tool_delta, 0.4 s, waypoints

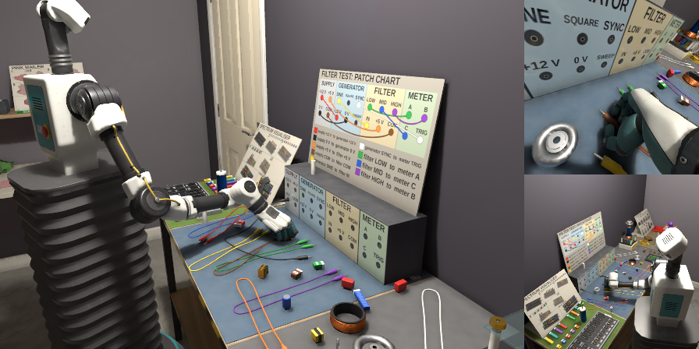R 55 641 1223, 18 95 25, 84 -1 -55, 9, tips 17 30 106, 17 65 108, 6 44 74, -10 40 66, -21 39 59. Base. Camera 637, -1 32 95, 100 3 0

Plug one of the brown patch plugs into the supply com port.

R498499504501500500494t500503500i501492500m500500501r500500500l500500500 B500500500
